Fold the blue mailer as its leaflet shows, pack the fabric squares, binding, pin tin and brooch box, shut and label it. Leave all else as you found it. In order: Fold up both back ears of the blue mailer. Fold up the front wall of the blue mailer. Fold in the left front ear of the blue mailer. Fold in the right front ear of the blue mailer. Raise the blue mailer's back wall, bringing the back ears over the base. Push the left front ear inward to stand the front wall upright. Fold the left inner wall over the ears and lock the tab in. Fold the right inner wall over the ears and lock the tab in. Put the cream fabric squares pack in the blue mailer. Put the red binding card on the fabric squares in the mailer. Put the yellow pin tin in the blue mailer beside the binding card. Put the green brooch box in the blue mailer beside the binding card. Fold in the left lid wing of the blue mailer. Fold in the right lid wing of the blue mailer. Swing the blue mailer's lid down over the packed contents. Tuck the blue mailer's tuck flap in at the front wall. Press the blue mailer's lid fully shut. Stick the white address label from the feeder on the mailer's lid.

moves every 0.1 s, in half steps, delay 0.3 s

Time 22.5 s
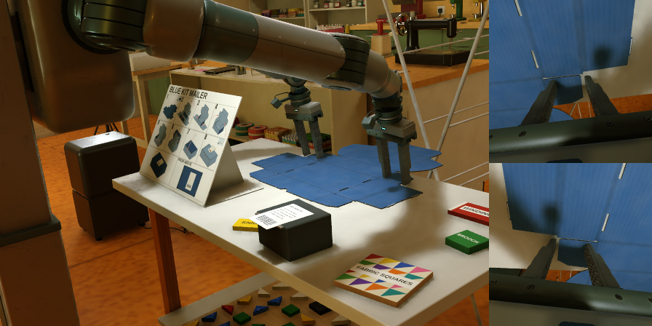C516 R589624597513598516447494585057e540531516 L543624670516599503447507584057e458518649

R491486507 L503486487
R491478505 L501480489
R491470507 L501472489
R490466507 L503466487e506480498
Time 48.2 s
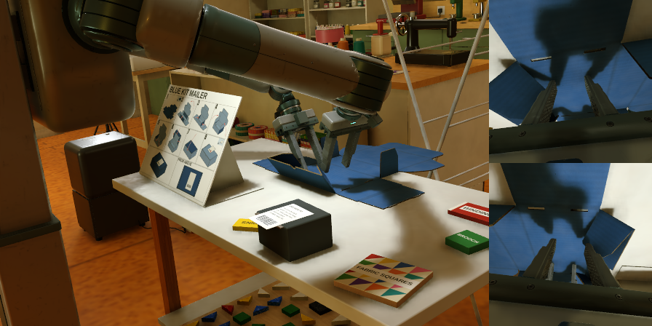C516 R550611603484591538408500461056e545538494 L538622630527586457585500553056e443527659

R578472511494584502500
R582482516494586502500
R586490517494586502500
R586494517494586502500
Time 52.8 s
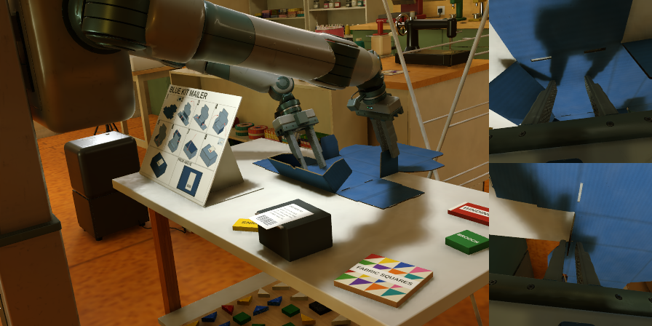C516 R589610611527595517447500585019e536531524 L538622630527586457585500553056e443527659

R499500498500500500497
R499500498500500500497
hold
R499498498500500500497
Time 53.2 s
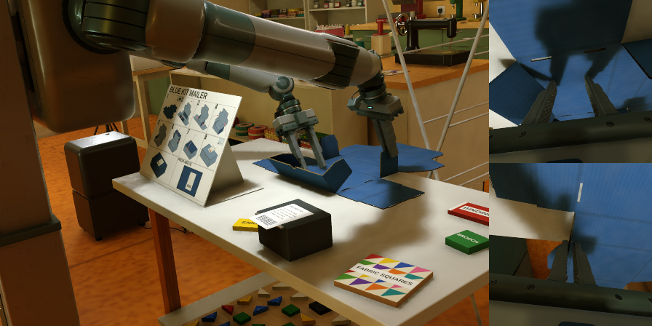C516 R589610611527595517447500585011e536531524 L538622630527586457585500553056e443527659

hold
hold
hold
hold
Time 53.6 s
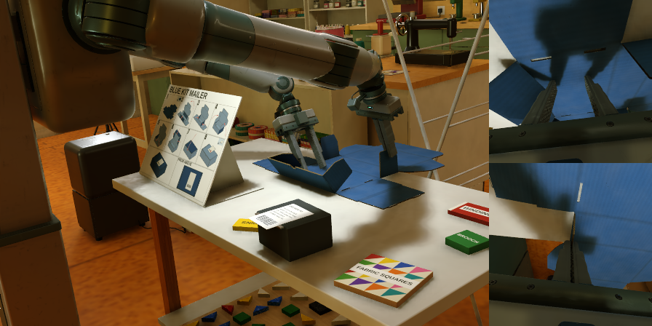C516 R589610612527595517447500585002e536531524 L538622630527586457585500553056e443527659

R499498496500500500506
hold
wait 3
R496496495
R489490491499502502500
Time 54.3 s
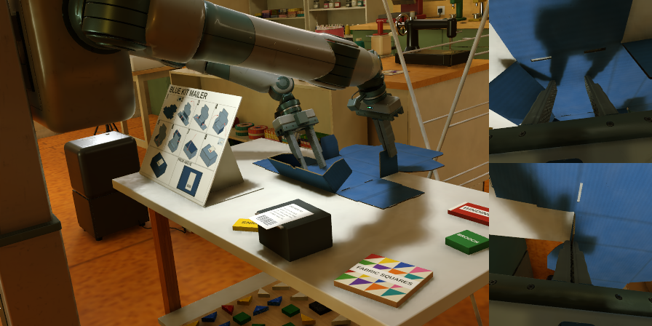C516 R589610612527595517447500585002e536531524 L538622630527586457585500553056e443527659

R479484485497502505500
R467480478496500507500
R459476474494500510500
R453478472493500512500
R448482471494498514500
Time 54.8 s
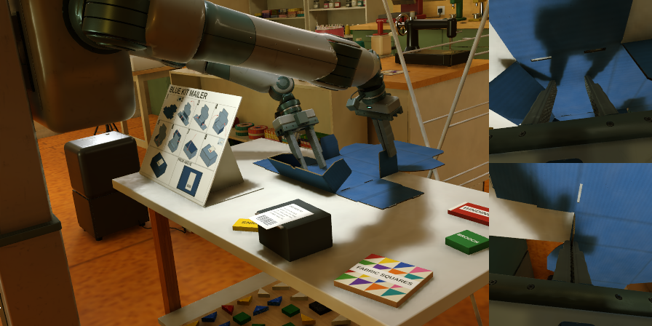C516 R589610611527595517447500585003e537531522 L538622630526586457585500552056e443527659

R444488472494498514500
R442496471494496514506e511498480
R442504471494496514500 L498518499
R442514471492496515500
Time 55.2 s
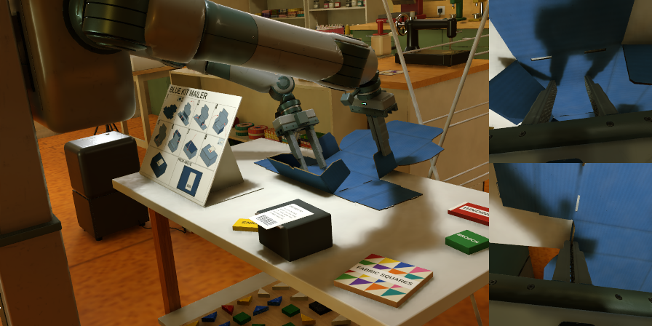C516 R583607606524596513448501586003e540531517 L538622630526586457585500552056e443527659

R444522472492496515500
R447532473492498515500
R454540476493498512500
R461546480495498512500
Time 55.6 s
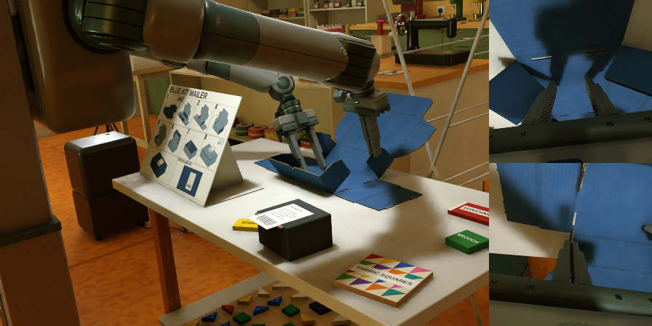C516 R576607602519598511448501586003e542531513 L538622630526586457585500552056e443528659

R469550486
R476552490
R484552494499496504500
R489550497 L498514499
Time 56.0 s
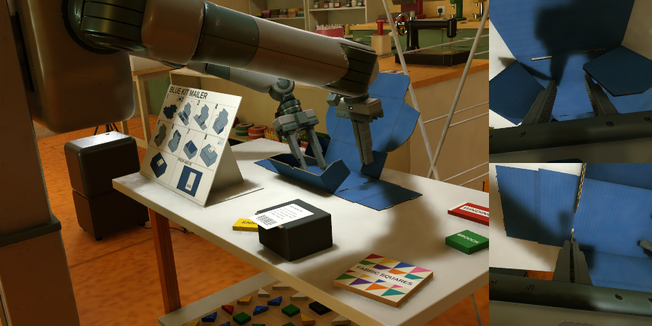C516 R569610598514599507449501586003e542533511 L538622630526586457585500552056e444528659

R494538500 L496496499e499492502
L494472502e497474511
R496518501 L494436502e493452521
L493402506e487434529
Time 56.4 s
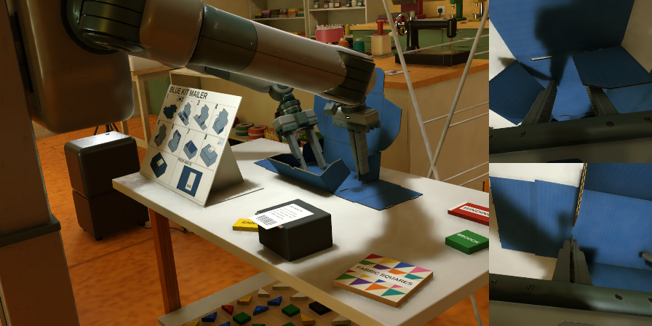C516 R566617596511599506448500586003e540537510 L538622630527586457585500553056e444528659

R496508495 L487388506505500503500e483422528
L477392508510500507500e490416524
L460412513521500515500e497408518
L444436522531500522500e507402509
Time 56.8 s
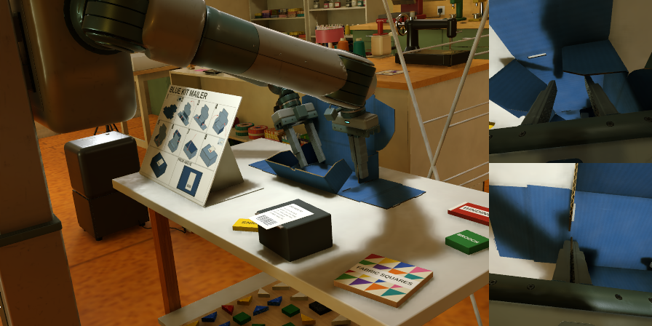C516 R566619597511599507447500585003e540538510 L538616631527587458585500553056e442522662

L427464529541500526500
L420486533543500527500
L425500529538500525500
L441506525531500520500
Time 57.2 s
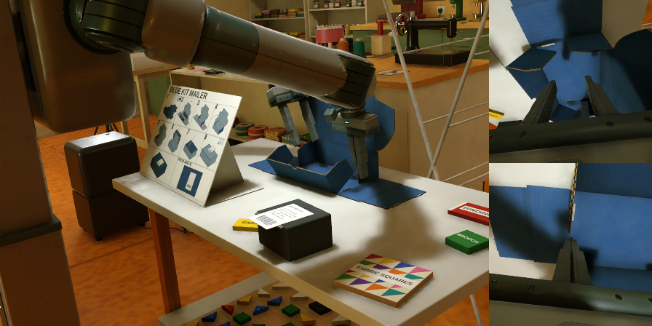C516 R566619597511599507447500585003e540538510 L533601633521592466585500553056e440507666

L463504515520500513500
hold
hold
L496500499
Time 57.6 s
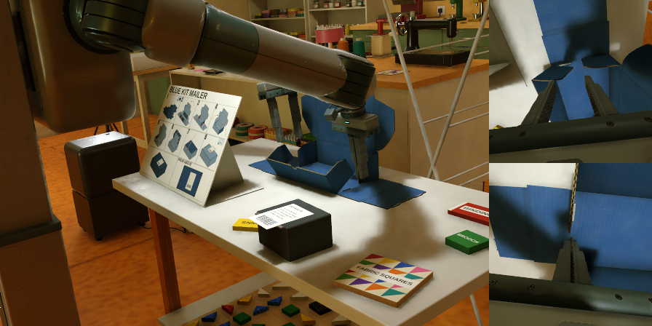C516 R566619597511599507447500585003e540538510 L521600638509599486585500553056e441495666

hold
hold
hold
hold
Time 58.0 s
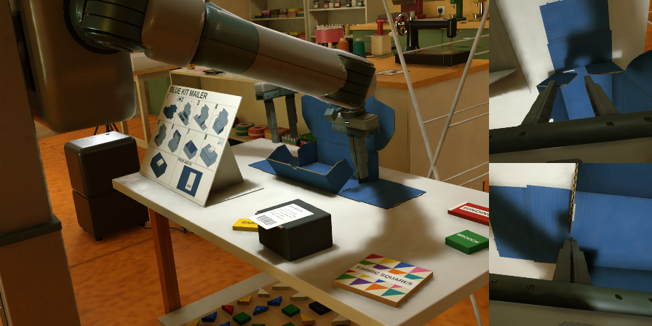C516 R566619597511599507447500585003e540538510 L519600639506599491585500553056e442494665

L499496496
L498496494
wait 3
L496504493501498502500
L495510489501494502500
L494516485500492500500
L496518487500492500500
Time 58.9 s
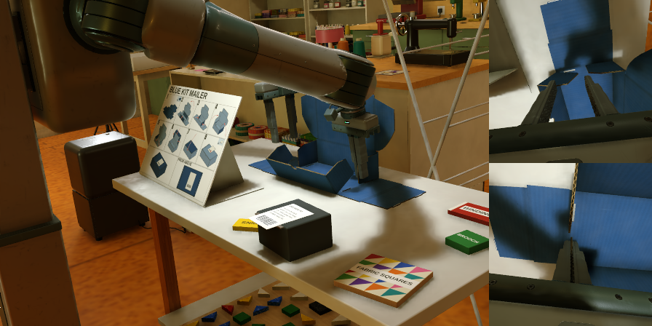C516 R566619597511599507447500585003e540538510 L519600638506599491585500553056e442494665

L503516495500494500500
L514512504e516512489
L522510512e523512485
L525512514e523514485
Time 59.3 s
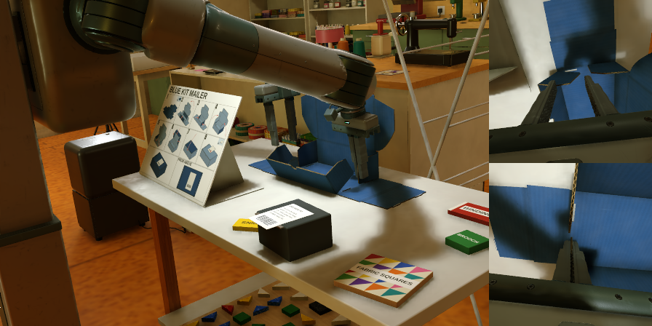C516 R566619597511599507447500585003e540538510 L518602637506599491583500556056e442495665

L525514516e519524486
L523518516e517524487
L521520517
L518524514
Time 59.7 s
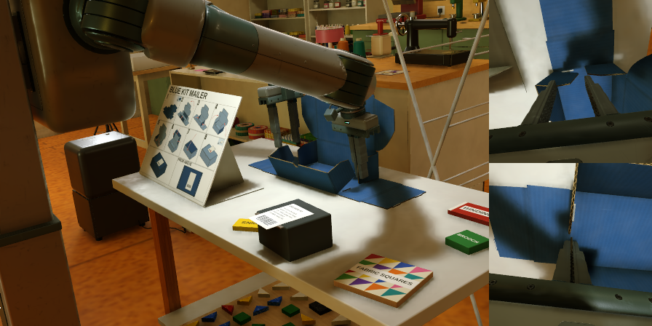C516 R566619597511599507447500585003e540538510 L521604638506599491582500557056e445496663

L513526509
L505526505
L500526500
L498524499
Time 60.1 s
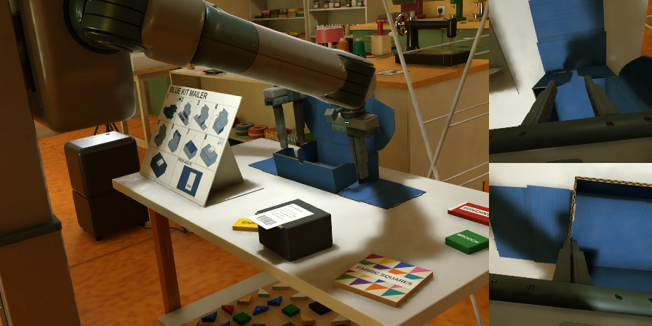C516 R566619597511599507447500585003e540538510 L525605641506599491582500557055e447498662

hold
hold
hold
R500500500500500500500
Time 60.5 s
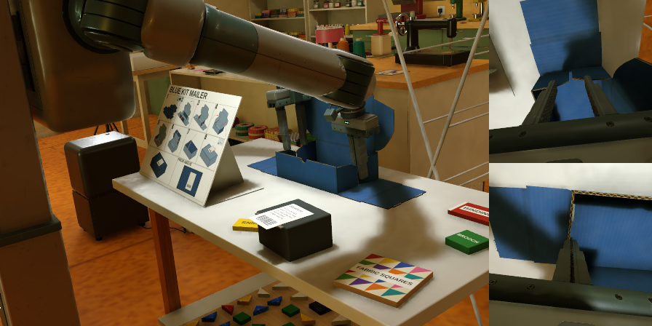C516 R566619597511599507447500585003e540538510 L527607642506599491582500557054e448500661

hold
hold
hold
R500500500500500500527
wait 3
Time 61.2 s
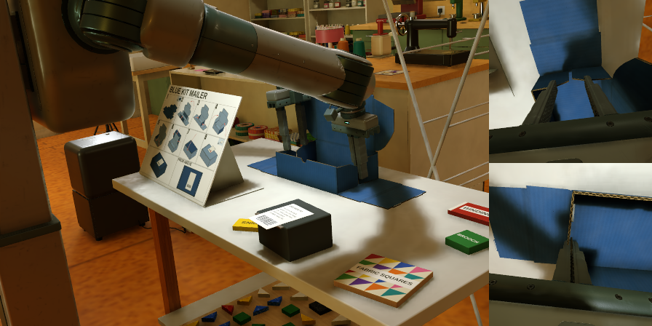C516 R566619597511599507447500585003e540538510 L527607642507599491582500557054e448500661

R499500498
R498504494
R495506489501498498500
R492508486503494495500
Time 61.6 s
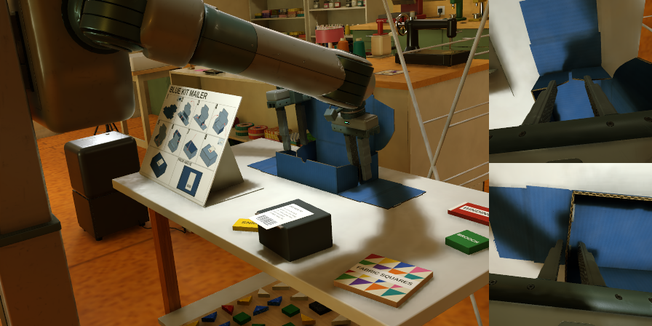C516 R566619597511599507447500585030e540538511 L527607642507599492582499557054e448500661

R487506483505490495500
R485504485505490495500
R488504489503492495500
hold
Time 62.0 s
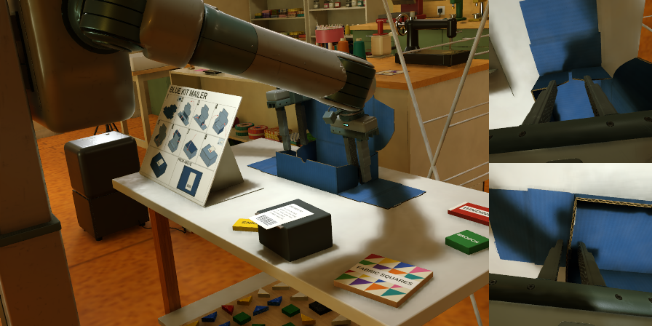C516 R565620595512599508445500584030e540539509 L527607642507599492582499558054e448500661

hold
R498500499
hold
hold
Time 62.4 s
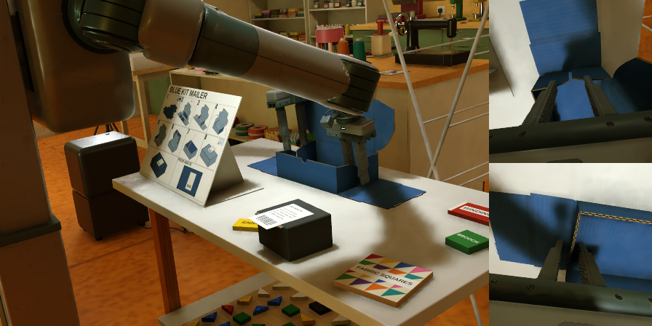C516 R563621594515598510442500581030e541540504 L527607642507599492582499558054e448500661

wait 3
R501500502
hold
hold
R501500502
hold
hold
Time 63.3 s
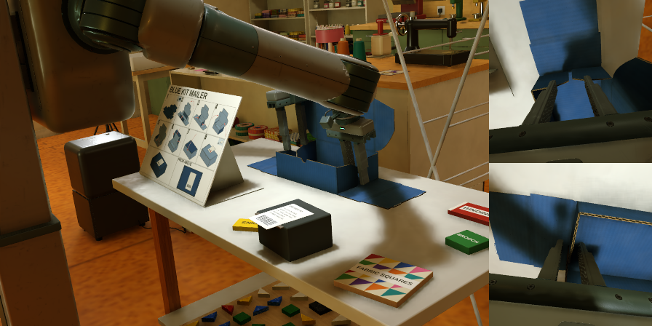C516 R563621594515598510442500581030e541540504 L527607642507599492582499558054e448500661

hold
R500500500500500500470
hold
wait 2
R500500500500500500500
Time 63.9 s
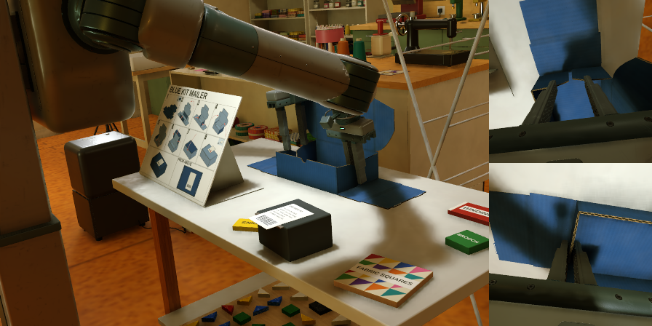C516 R563621594515598510442500581002e541540504 L527607642507599492582499558054e448500661

L495518495
L495512495
L493498498499498502500
L490486501497494503500
L480474510493482504500
L467466524488468503500
Re496502507 L452470543483448505500e446492536
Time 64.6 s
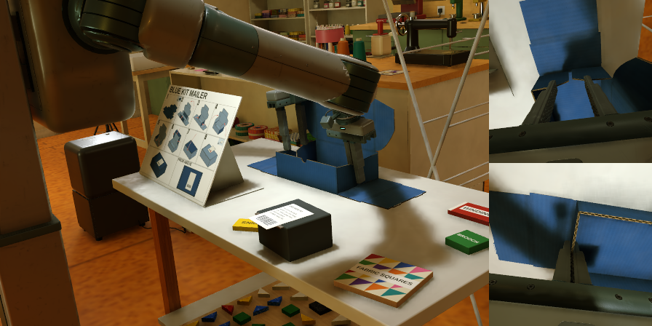C516 R563621594514598510441500581002e541540504 L527607642507599492582499558055e448500661

L439482555477434507500e433498542
R497500497500500500500e497500505 L431494563473424508500
L429502566471420508500
R499500498502500501500 L430508568471418508500
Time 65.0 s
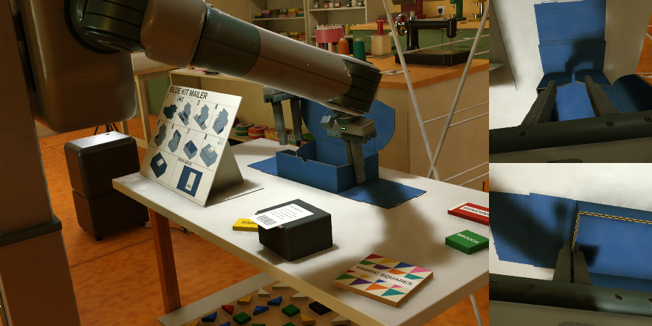C516 R563621594514598510441500581002e541540504 L523603645506599487572504569056e443498665

R499500498505500503500 L427516566472416510500
R499498496508500506500 L429522566472416510500
R501498496510500507500 L429524566472416510500
R501498496513500509500 L429528566471416508500
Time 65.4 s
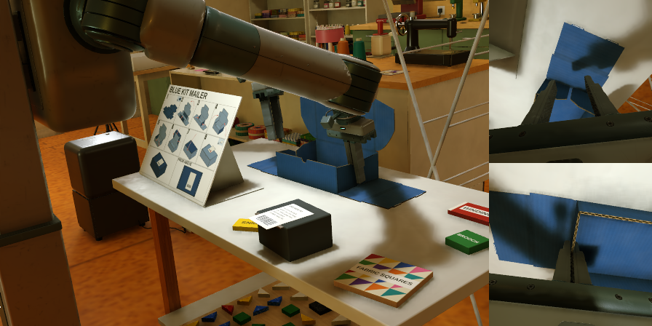C516 R563621594514598510441500581002e541540504 L512603656510597476537519591056e429499672

R501498496511500509500 L431526565473418508500
R499498498510500507500 L433526563473422508500e423524515
R499500498508500506500 L441524554477430507500e437520512
L454518542481444505500
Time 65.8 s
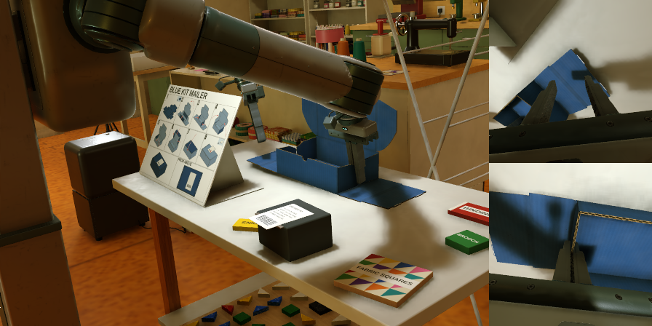C516 R563621594511598515441494581002e542541501 L501607667518593467492535593056e415504677

L469512530487462504500
L482506516
L491502507498490501500
hold
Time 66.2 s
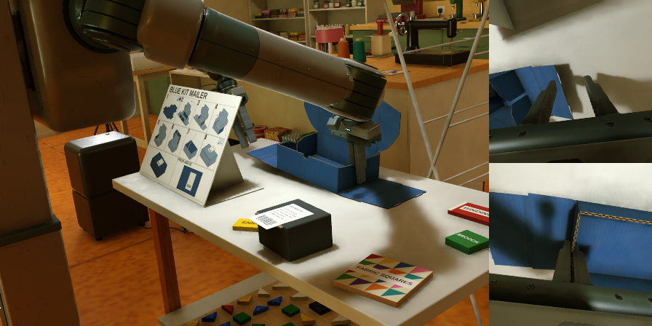C516 R563621594508598519442489580002e542542498 L492611676528589464456545577056e402507680

hold
hold
hold
hold
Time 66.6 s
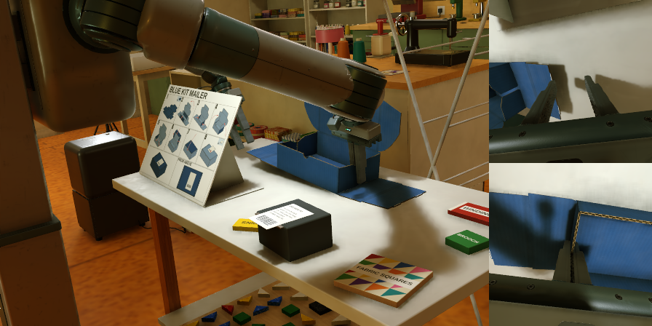C516 R563621594508598519442489580002e542542498 L490612678531588464449547571056e400508680

hold
L499496498
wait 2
L504508491501500502460
L508520485501500502460
L512536478500500500460
L516542475500500500477
L518542470
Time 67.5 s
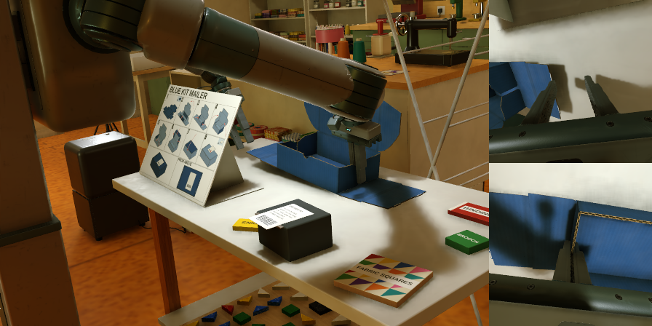C516 R563621594508598519442489580002e542542498 L490612679531588464448547572055e400508680

L524536466
L528524459
L533508453e537502492
L532484451
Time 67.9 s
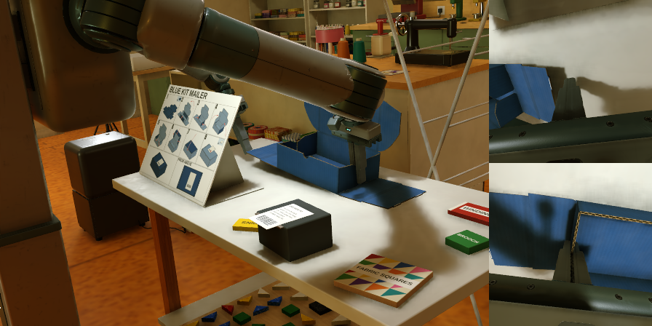C516 R563621594508598519442489580002e542542498 L492618675530588464448547572000e403512679

R499500496500500500500 L529462454
R499500498497500497500 L528440459
R496500501495500495500 L528426459
R493500504495500495500 L531420456
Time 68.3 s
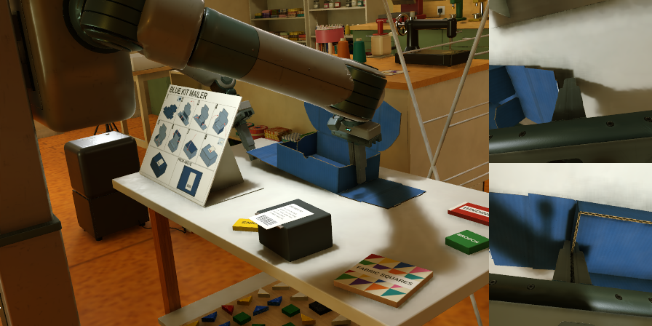C516 R563621594508598519442489580002e542542498 L497621669530588464448547571000e408512678

R493500504495500495500 L534420451e520448498
R495500504495500495500 L538428444e530454496
R495500504495500495500 L543438438e542458492
R495500504495500495500 L539456441
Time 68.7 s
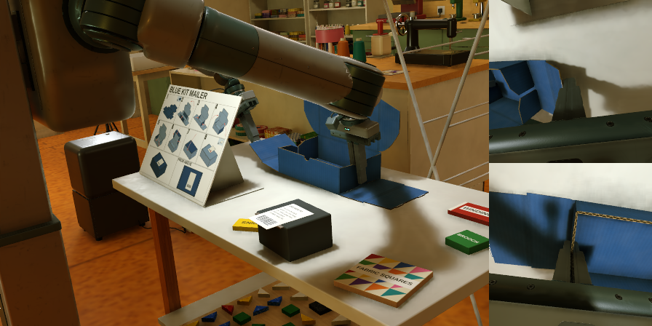C516 R564621594511598515441494581003e542541500 L501611663531588464448547571000e409506679

L532468451
L520480467
hold
L504496491
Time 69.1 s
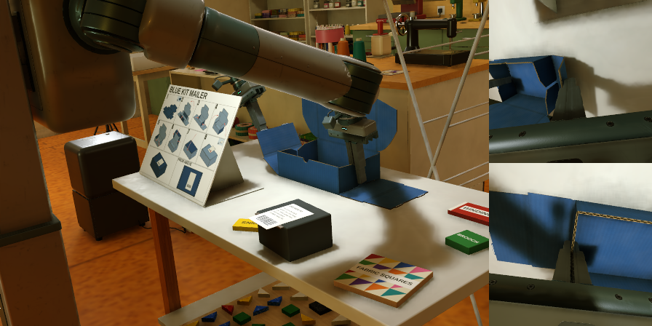C516 R564621594514598511441499581003e541541503 L507602655530588464448547572000e413498678

hold
hold
hold
hold
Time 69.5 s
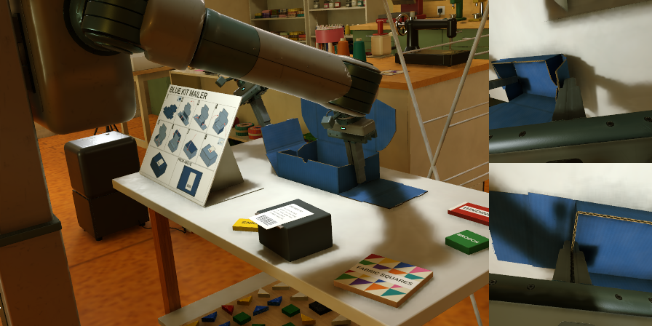C516 R564621594514598511441500581003e541541503 L509599651530588464448547572000e415496677

hold
L499498498505500503540
L499498498508500506540e517496495
L499498498513500511540
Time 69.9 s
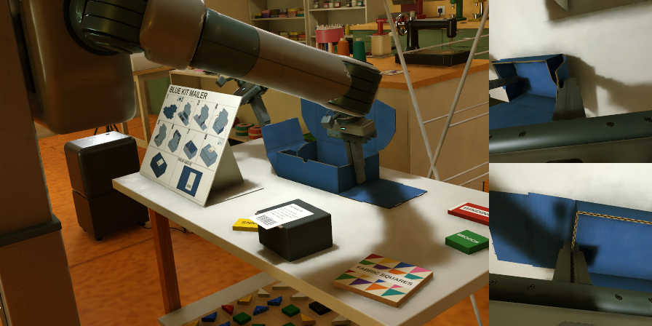C516 R563621594514598511441500581003e541541504 L510599651530588464448547572000e415497677

L501498498516500512540e530486489
L507494490520500513500e546486485
L514488477523500514500e555484480
L523486464528500517500e571480472
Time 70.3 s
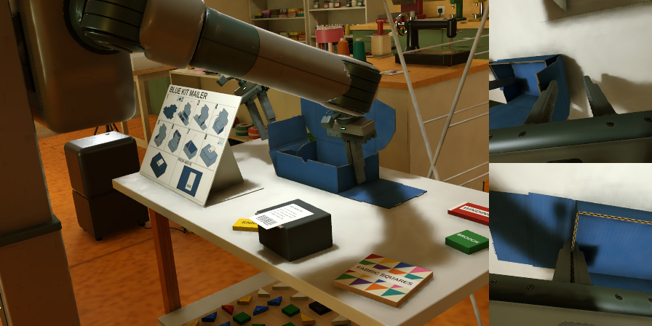C516 R563621594514598511441500581002e541540504 L510599651528590467447543573052e417495677

L527488457534498517500e585478463
L531494456540498518500e597478454
L531504456542498517500e602490448
L526520461539498512500e592506451
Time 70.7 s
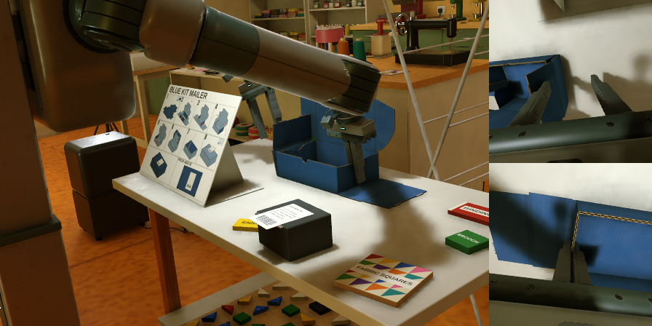C516 R563621594514598511441500581002e541540504 L511598649521595478444530577080e424492674

L524534466533500505500e575518458
L516548475522500498500e547538474
R498498499 L510556483515500494500e524558489
L505562488512500490500
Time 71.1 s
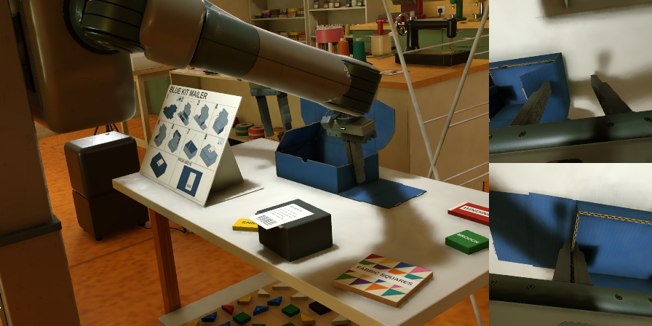C516 R563621594514598511441500581002e541540504 L516599642512599499442508581080e438489667

L502564491509500489500
L502568491509500489500
L500570494507500490500
L498564494
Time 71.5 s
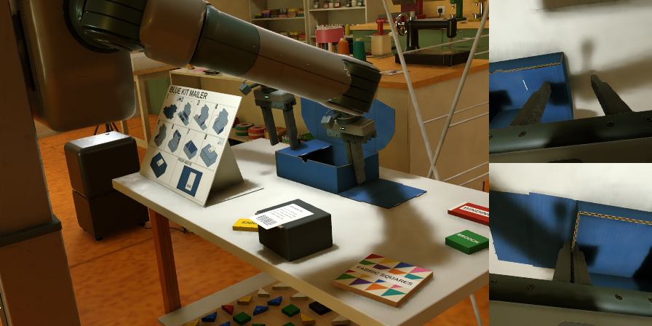C516 R563621594514598511441500581002e541540504 L519606639514599510441500581080e443495664

L498552499505500495500
hold
L496516499
hold
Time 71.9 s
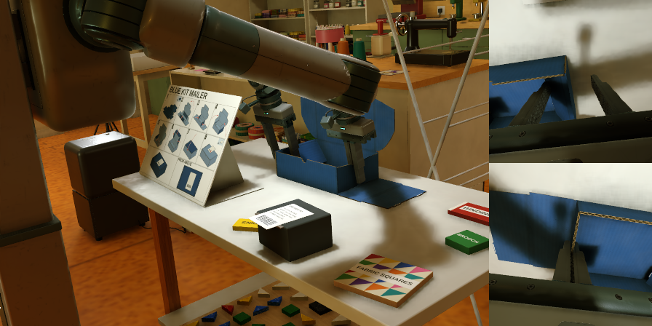C516 R563621594514598511441500581002e541540504 L520616638520597514441500581080e445503663

L498502499
hold
hold
L499498498501500502460
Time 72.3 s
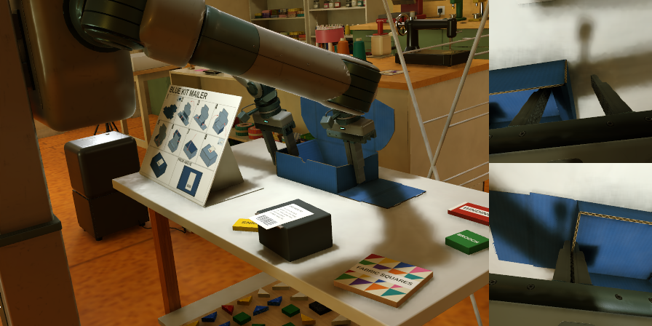C516 R563621594514598511441500581002e541540504 L519620638521597515441501581080e445506663

L499496498500500500460
L501494496500500500460
L499494498502500499460e512494492
L501492496502500501460e512494492
